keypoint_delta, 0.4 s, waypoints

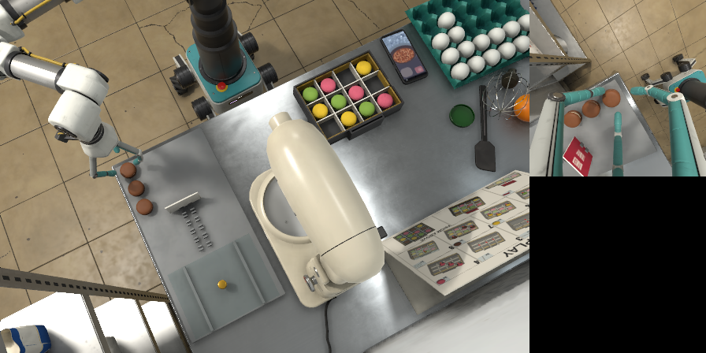R -410 1138 379, 0 100 0, 54 0 84, 57, tips 0 -35 199, 30 18 199, -30 18 200. Base. Camera 1189, -3 96 28, 100 3 0

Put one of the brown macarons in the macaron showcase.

R503522500498500496503500504t500500500i500499500m500500500 B500500500
